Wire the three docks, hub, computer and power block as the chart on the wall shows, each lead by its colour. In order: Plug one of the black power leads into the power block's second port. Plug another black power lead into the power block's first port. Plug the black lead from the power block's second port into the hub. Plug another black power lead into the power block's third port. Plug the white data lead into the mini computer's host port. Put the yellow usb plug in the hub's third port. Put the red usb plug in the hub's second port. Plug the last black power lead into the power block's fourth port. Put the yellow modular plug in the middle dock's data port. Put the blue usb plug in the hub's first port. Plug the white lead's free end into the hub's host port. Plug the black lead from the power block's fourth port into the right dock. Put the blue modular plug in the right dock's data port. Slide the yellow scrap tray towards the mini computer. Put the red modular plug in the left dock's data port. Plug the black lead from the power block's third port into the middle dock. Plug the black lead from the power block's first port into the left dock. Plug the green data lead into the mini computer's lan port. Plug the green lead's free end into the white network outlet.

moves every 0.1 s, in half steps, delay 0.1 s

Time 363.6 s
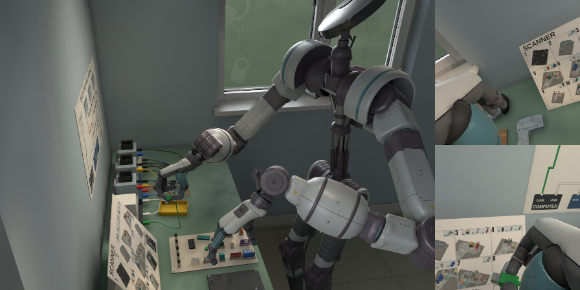C529 R457723558486591460406501534002t524542633i527573635m509556579e520724670 L515712480500600501589500546119t521514652i530370654m506370654e645683455

R504494601502554502500e521514516
R503506585504548501500e520514511
R500512567504542501500e533524490
R496516556502538502500e576554449
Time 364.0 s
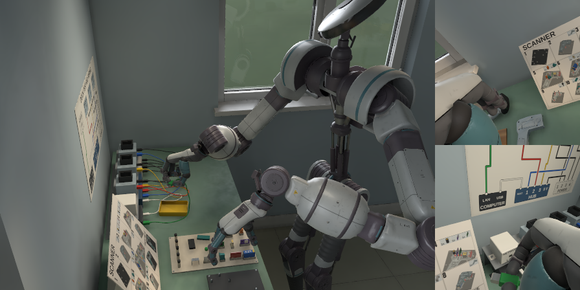C529 R457721578472590467424500565002t524542633i527573635m509556579e525727675 L515712480500600501589500546119t521514652i530370654m506370654e645683455

R496536558502544502500e617576419
R497556564505552503500e624570412
R493570564505558503500e601548429
R487582561505558503500e577532441
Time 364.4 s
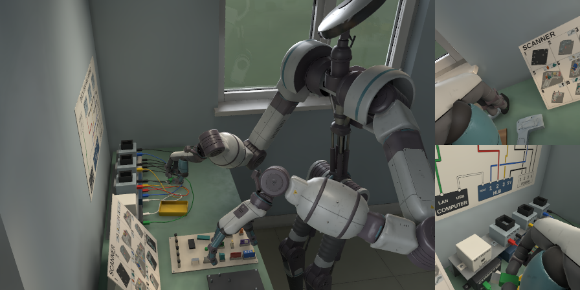C529 R456727591463590477446500584002t524542633i527573635m509556579e544739662 L515712480500600501589500546119t521514652i530370654m506370654e645683455

R472592556505554503500
R456598547507548503500
R432598527505536503500
R414592508502522502500
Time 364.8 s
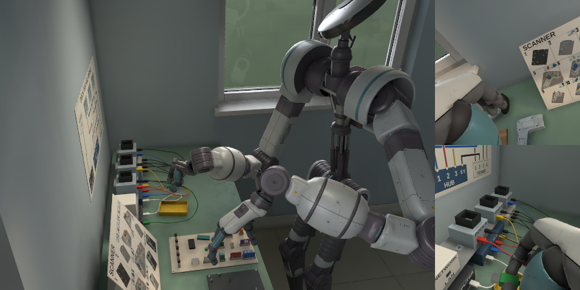C529 R450745603456590493480498598002t524542633i527573635m509556579e555744653 L515712480500600500589500546119t521514652i530370654m506370654e645683455

R410580496502510502500e458482469
R419564492e447478487
R437548491e453480497
R454536494498500500500e469486496
